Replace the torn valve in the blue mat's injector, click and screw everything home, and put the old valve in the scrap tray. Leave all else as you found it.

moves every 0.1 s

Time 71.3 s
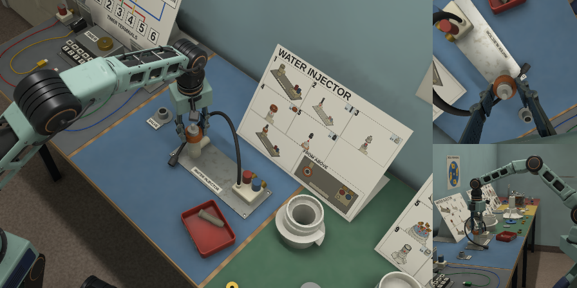C554 R487763451501600501405501468048e427665392

R500501500499554501500
R500501500499555502500
R500501500499554502500
R500501500500554501500
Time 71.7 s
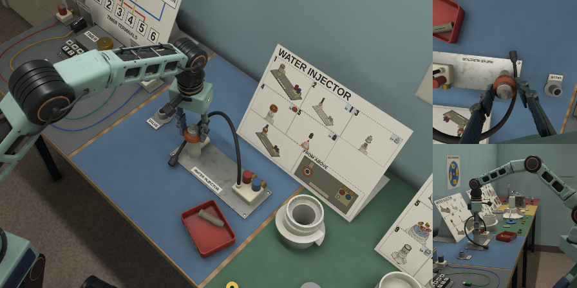C554 R487763451501600500412501548048e423664398

R500501500500555501500
R500501500500554501500
R500501500500554501500
R500501500500555501500
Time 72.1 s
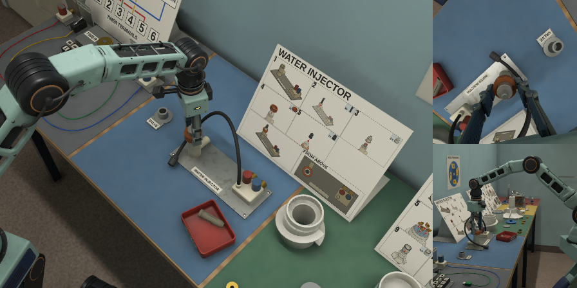C554 R487763451500600500476500597048e420664402

R500501500500554500500e496501507
R500501500500554500500
R500501500500554500500
R500501501499554500500
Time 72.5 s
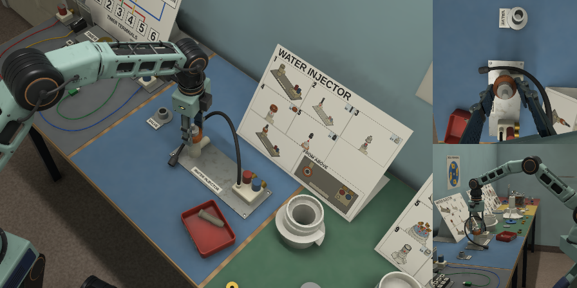C554 R487763451500600500554500584048e417664406

R500501501499555500500
R500500501499555500500
R500500501499553501500
R500500501499554501500
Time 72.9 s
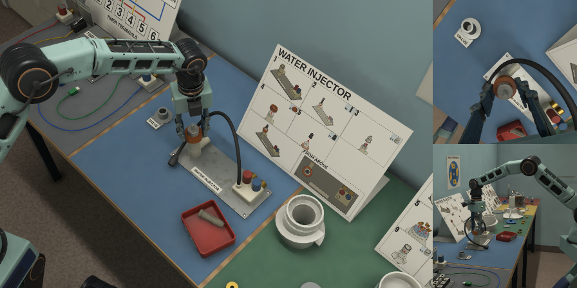C554 R487763451501600500598499517048e414665411

R500500501499555501500
R500500501500554501500
R501500501500554501500
R501500501500554501500
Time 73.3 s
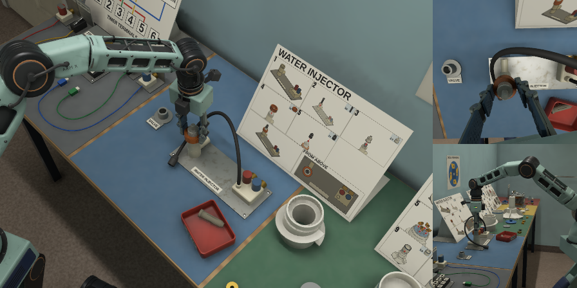C554 R487763451501600500586499449048e411667416

R501500501500551501500
R501500501500533500500
hold
hold
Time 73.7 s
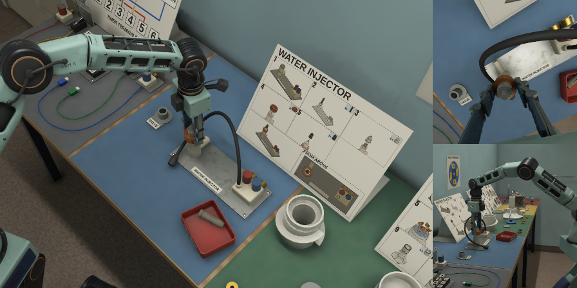C554 R487763451500600500552500414048e409668419

hold
R501500500500500500511
hold
hold
R500500500
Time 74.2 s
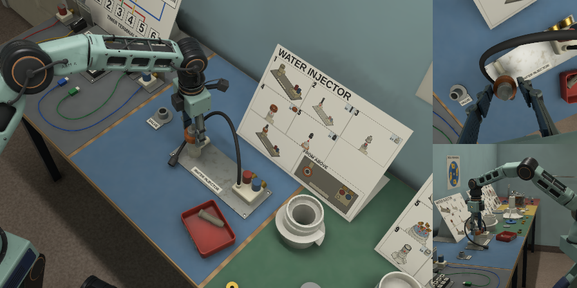C554 R487763451500600500551500414060e409668419

R500500500500487500500
R500500500501466500500
R500500500501452500500
R500500500501448500500
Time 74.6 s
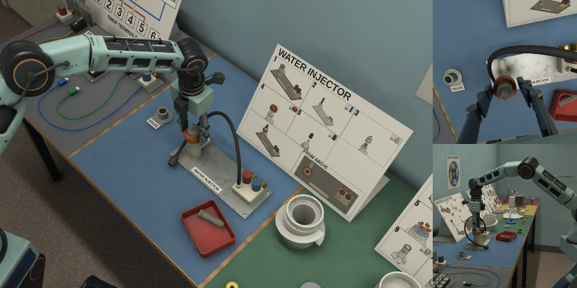C554 R487763451500600500582500443060e411667416

R500500500500447500500
R500500500500447500500
R500500500501447500500
R500500500501447500500
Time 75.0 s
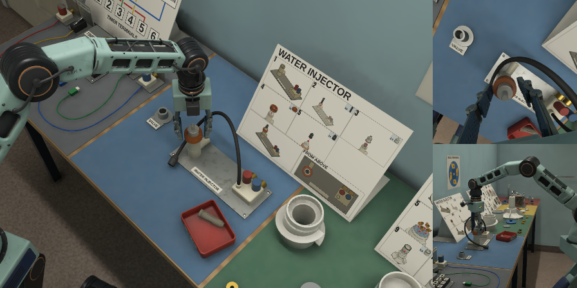C554 R487763451500600500598500520060e414666412

R499500500501447500500
R499500500501447500500e509496486
R500500499501448500500
R501499500501447500500
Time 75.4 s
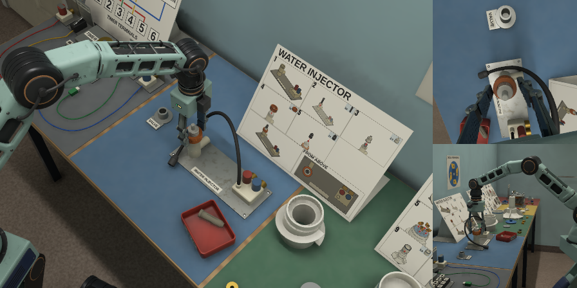C554 R487763451500600500554500584060e417664407

R500500501500447500500
R500500500500447500500
R500500500501446500500
R500500500501446500500
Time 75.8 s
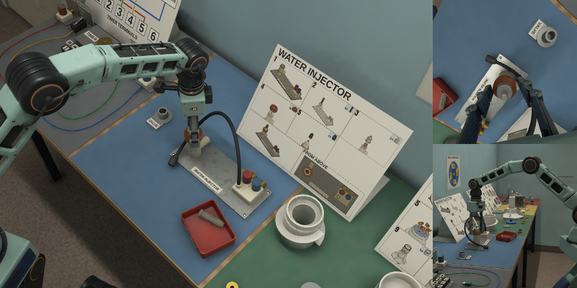C554 R487763451500600500477500597060e420664403

R500500500501446500500
R500500500501447500500
R500500500501447500500
R500500500500447500500
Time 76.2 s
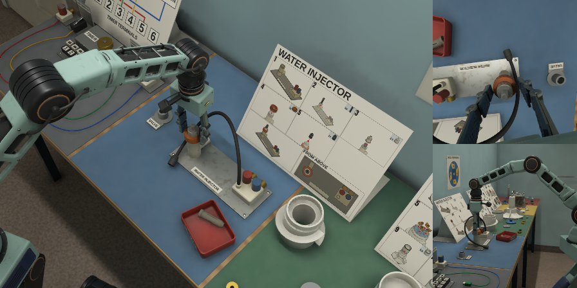C554 R487763451500600500414500550060e423664398

R500500500500448500500
R500500500501447500500
R500500500501447500500
R499501500501446500500
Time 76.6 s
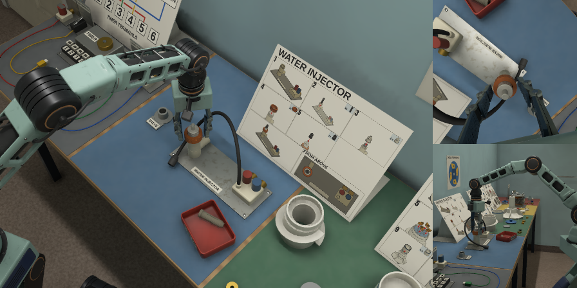C554 R487763451500600500404500473060e427665394

R499501500501447500500e509504488
R500500499501447499500
R501500500501447499500
R500500500500447500500
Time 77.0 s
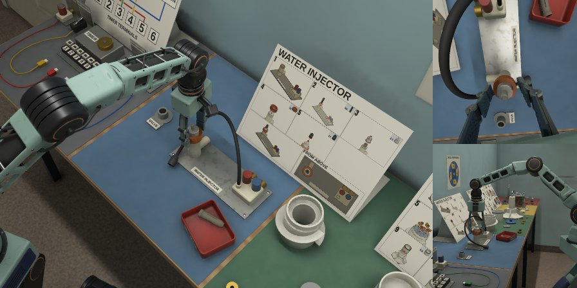C554 R487763451500600500452500412060e430667390

R500500500500446500500
R500500500501447500500
R500500500501447500500
R501500500501448499500
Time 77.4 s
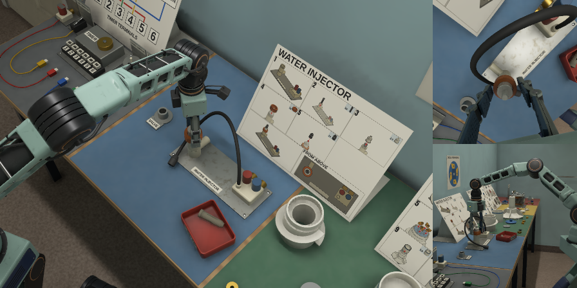C554 R487763451500600500531500405060e434670386

R500500500500460499500
R499500500500479500500
R500500500
hold
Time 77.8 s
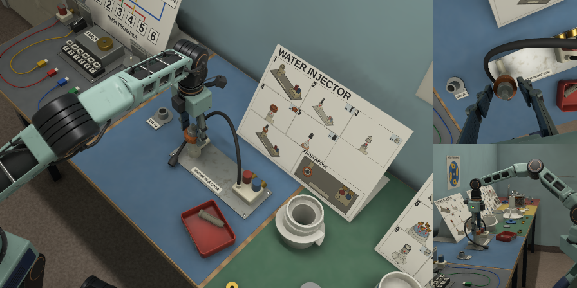C554 R487763451500600500564500423060e435671384

hold
R500501500500500500460
R500500500500500500460
R500500500500500500460
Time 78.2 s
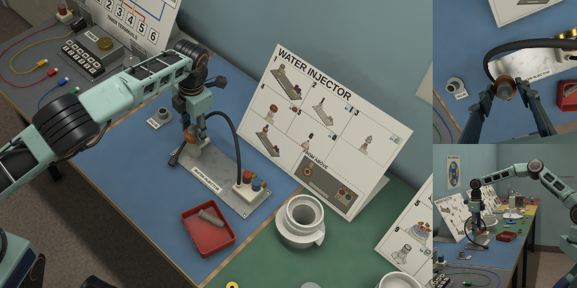C554 R487763451500600500563500423048e435671384

R500500500500501500460
R500500500500500500490
R500500500500500500490
R500500500500513500490e500500500
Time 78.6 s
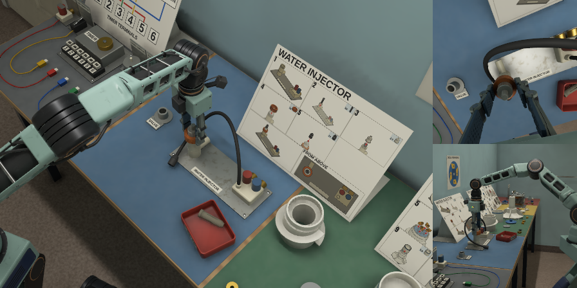C554 R487763451500600500563500423048e435671384

R500500500500535500500
R500500500499550500500
R500500500499554500500
R500500500499556500500
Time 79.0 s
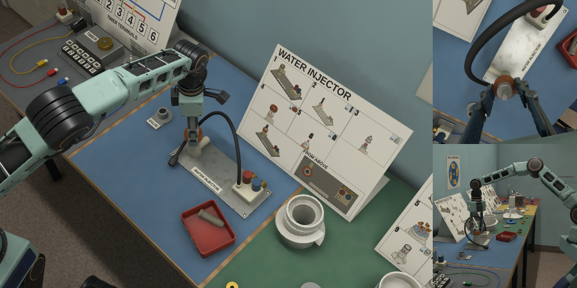C554 R487763451500600500493500400048e432668387

R500501500499556501500
R500501500499555501500
R500501501499555501500
R500501501499555501500
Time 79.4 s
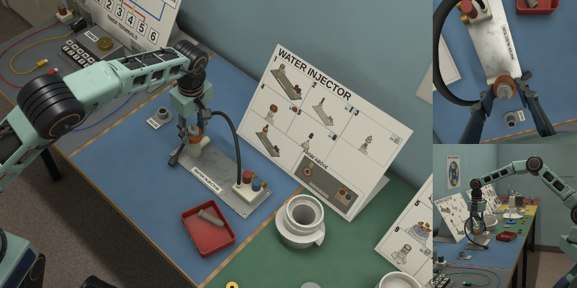C554 R487763451500600501427501431048e428666391

R500501501498554501500e495499510
R500501501498555501500
R500501501499556502500
R500501501499555502500
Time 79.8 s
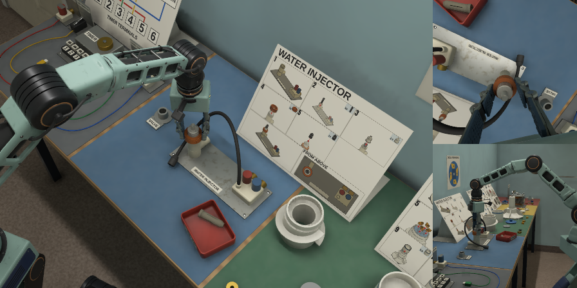C554 R487763451502600501402501517048e425664395

R500501501499556502500
R500501501499555502500
R500501501500556502500
R500501501500555502500
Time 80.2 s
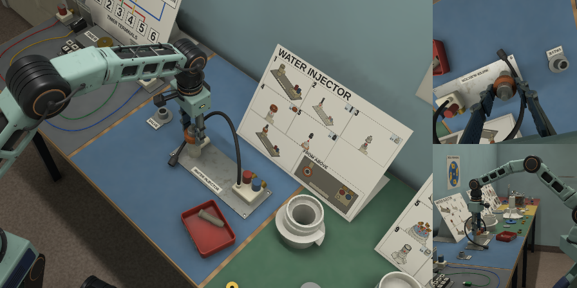C554 R487763451501600500438501579048e421663401

R500501501500555502500
R500501500500556501500
R500501500501555500500
R500501500500556500500
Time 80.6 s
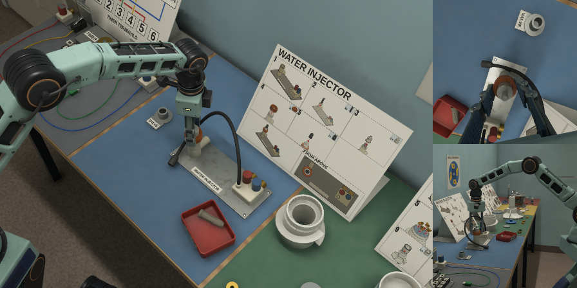C554 R487763451500600499527500596048e418664405

R500501500500556500500
R500501500500555500500
R500501500500554500500e496502507
R500501500500555500500
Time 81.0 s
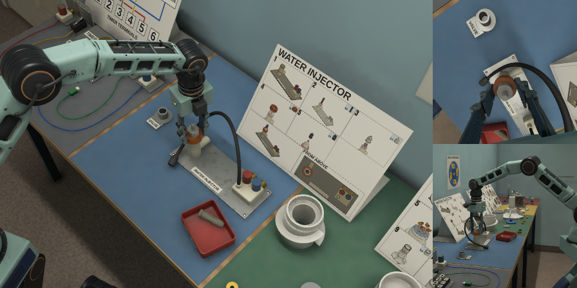C554 R487763451500600500589500545048e415665409

R500501500499556500500
R500501500499555501500
R500501500499555501500
R500501500499555501500
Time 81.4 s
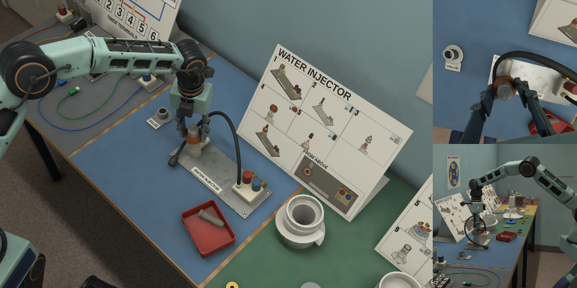C554 R487763451501600500593500464048e412666414

R500501500499556501500
R500501500499543501500
R500501500500520501500
R500501500500505501500
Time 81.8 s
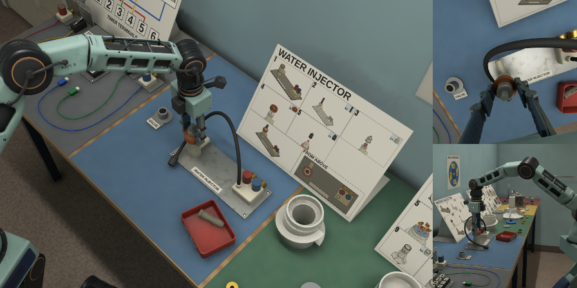C554 R487763451501600500565500424047e410667418

hold
hold
R500501500500500501511
hold
hold
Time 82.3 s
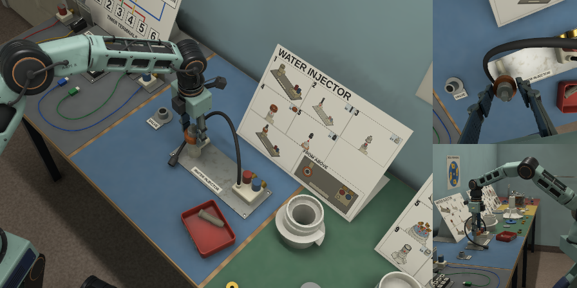C554 R487764451500600500564500423054e410668418

hold
R500499500500487500500
R500499500500465500500
R501499500501450500500
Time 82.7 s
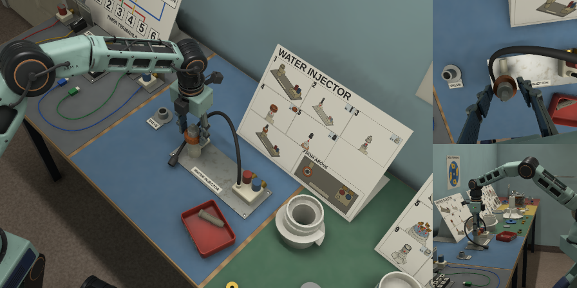C554 R487763451500600500587500450059e411667416

R501500500501445500500
R500500500501445500500
R499500500501444500500
R500500500500445500500
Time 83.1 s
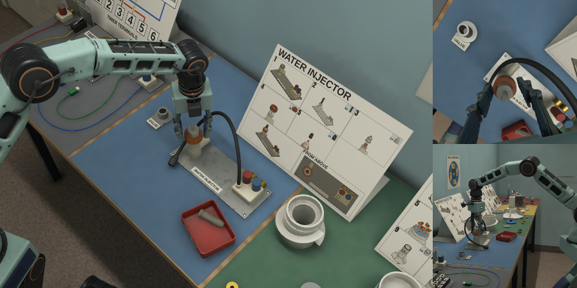C554 R487764451500600500595500530059e414666412

R500500500500445500500
R500500500501445500500
R500500499501445500500
R500500500501445500500
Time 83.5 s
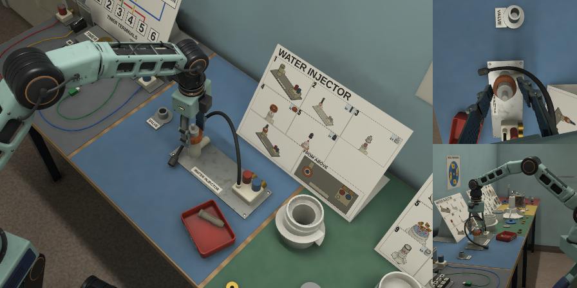C554 R487764451500600500551500586059e417665407

R500500501501445500500
R500500500501445500500
R500500500501444500500e509499486
R500500500501444500500
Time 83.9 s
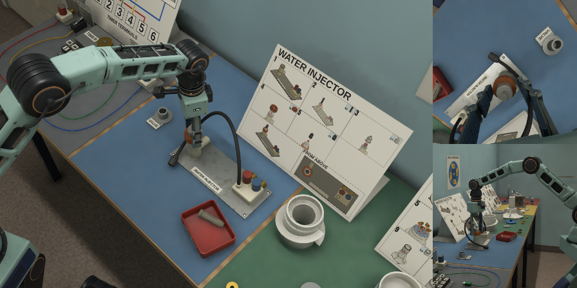C554 R487764451500600500460500592059e421664402

R500500500500445500500
R500500500500445499500
R500500500501444499500
R500500499501446500500
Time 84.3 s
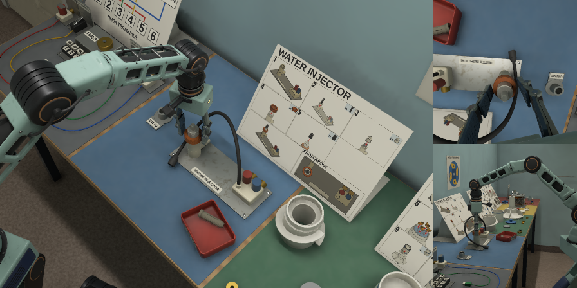C554 R487764451501600500409500542059e424664398

R500500500500445500500
R500500500500444500500
R500500500501445500500
R500500500501445500500
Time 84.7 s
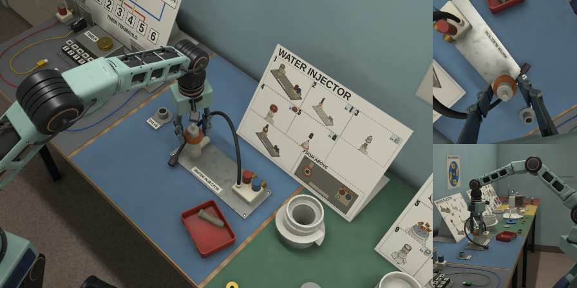C554 R487764451500600500412500452059e427666393

R500500500500445500500
R500500500500444500500e510506488
R500500500501444500500
R500501499501445500500
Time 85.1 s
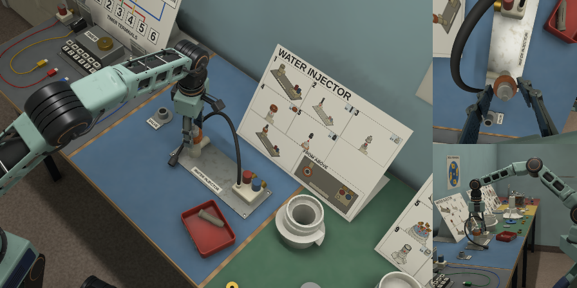C554 R487764451500600500467500406059e431668389

R500500500501445500500
R500500500501444500500
R500500500501445500500
R500500500500458499500
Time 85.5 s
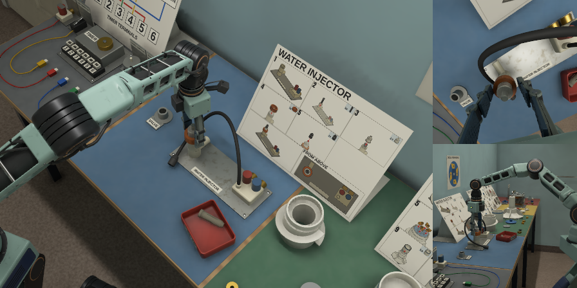C554 R487764451500600500555500416059e435671385

R500500500500480499500
hold
hold
hold
R500500500500500501460
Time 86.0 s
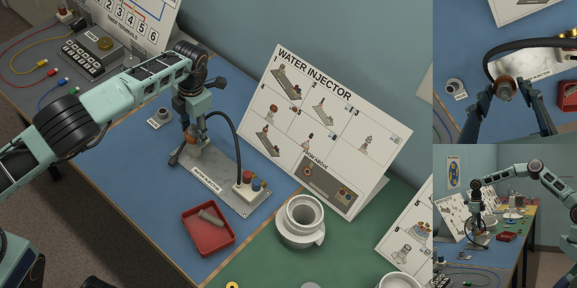C554 R487764451500600500563500422059e435671384

R500500500500500500460
R500500500500500500460
R500500500500500500460
R500500500500500500490
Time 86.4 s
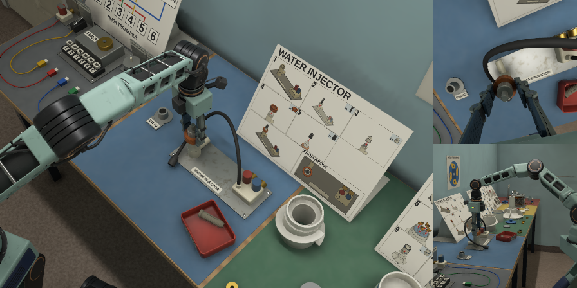C554 R487764451500600500563500423048e435671384

R500500500500500500490
R500500500500513500490
R500500500499535500500
R500500500499549500500
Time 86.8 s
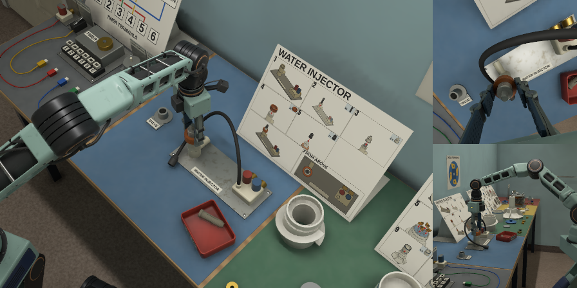C554 R487764451500600500543500410047e434670385

R500500500499555500500
R500500500499555501500e494497508
R500500500499554501500
R500500500499556501500
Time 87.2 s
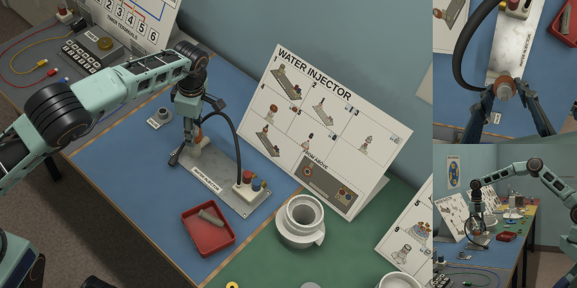C554 R487764451500600501473501404047e431667388

R500501501499556501500
R500501501499555501500
R500501501499555501500
R500501501499555502500
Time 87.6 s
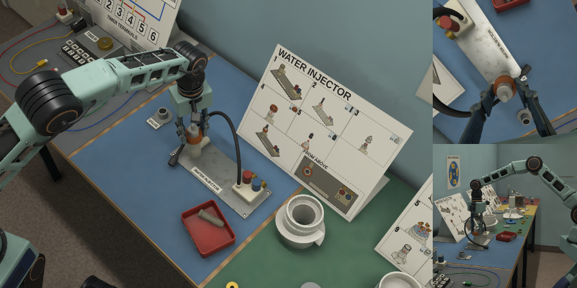C554 R487764451501600501410501456047e427665393

R500501501499555502500
R500501501499555502500
R500501501499555502500
R500501501499556502500
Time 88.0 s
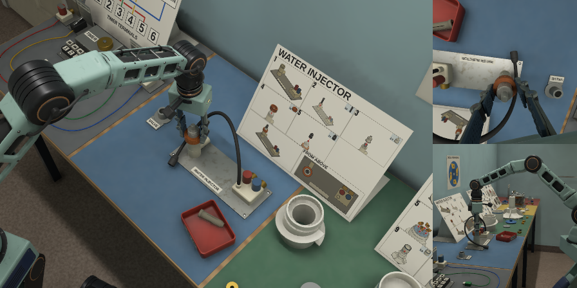C554 R487764451502600500411501546047e423664398

R500501501500555502500e497503509
R500501501500556502500
R501501501500555502500
R501501500500555501500
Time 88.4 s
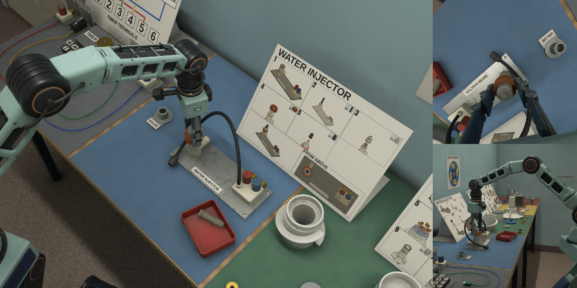C554 R487764451500600499474501596047e420664403

R500501500500556500500
R500501500500555500500
R500501500500555500500
R501501500500555500500
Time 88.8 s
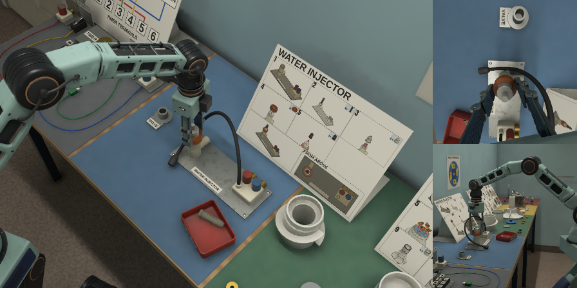C554 R487764451500600500554500584047e417665407

R501501500500556501500
R500501500499555501500
R500501500499555500500
R500501500499555501500
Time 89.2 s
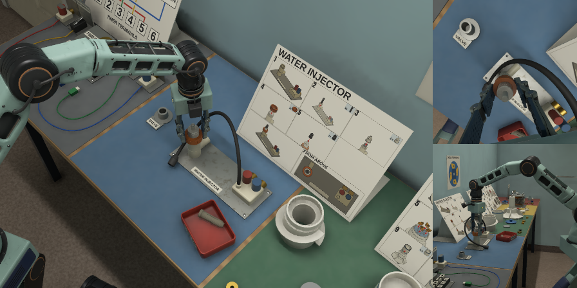C554 R487764451500600501599499516047e413666412

R500501500499555501500e497504509
R500501500499549501500
R500501500499540501500
R500501500499530501500
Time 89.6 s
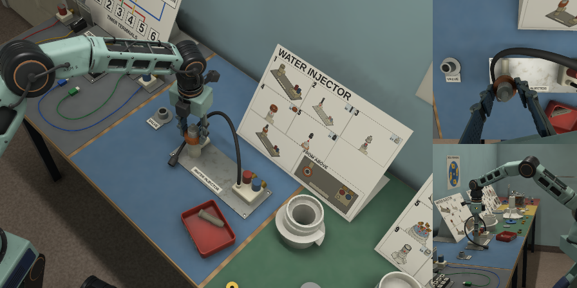C554 R487764451501600501588499453047e411666416

R500501500499522501500
R500500500500515501500
R500500499500510501500
hold
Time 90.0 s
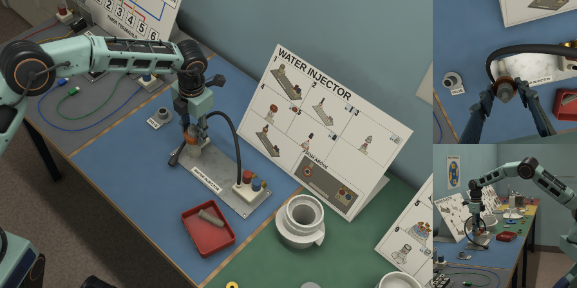C554 R487764452500600500573500431049e411668417

hold
R499500499500502500510
hold
hold
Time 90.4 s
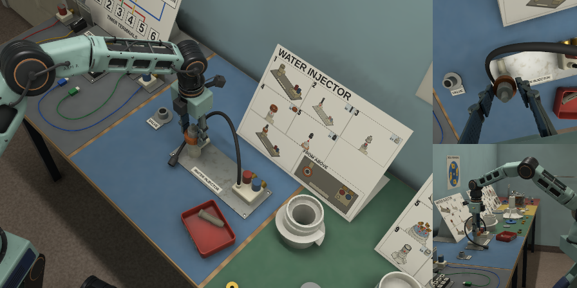C554 R487764451500600500572500430058e411667417

hold
R500499500500497500500
R500490500500480500500
R500480500500462500500
